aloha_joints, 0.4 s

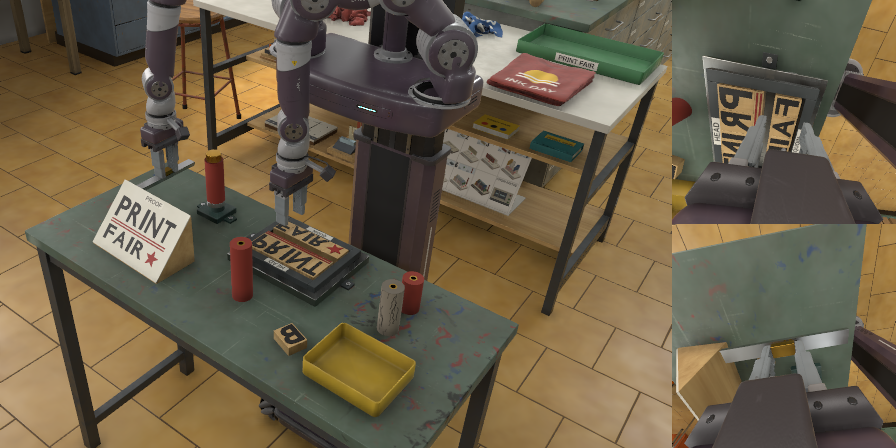R joints 37 33 58 79 -2 10 54, 320 -386 93, 0 0 -100, -100 -2 0, 31. L joints -48 43 40 97 -1 -1 -42, 267 -39 86, 1 -1 -100, -100 1 -1, 49. Torso joints 839. Base. Camera 1273 764 937, -69 -46 -56, -59 81 5
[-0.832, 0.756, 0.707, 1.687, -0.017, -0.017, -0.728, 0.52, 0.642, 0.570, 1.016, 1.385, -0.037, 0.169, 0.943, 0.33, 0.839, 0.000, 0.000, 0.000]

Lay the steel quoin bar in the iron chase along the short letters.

[-0.516, 0.663, 0.846, 1.825, -0.009, -0.200, -1.051, 0.52, 0.605, 0.259, 0.935, 1.601, -0.004, 0.351, 0.935, 0.00, 0.839, 0.000, 0.000, 0.000]
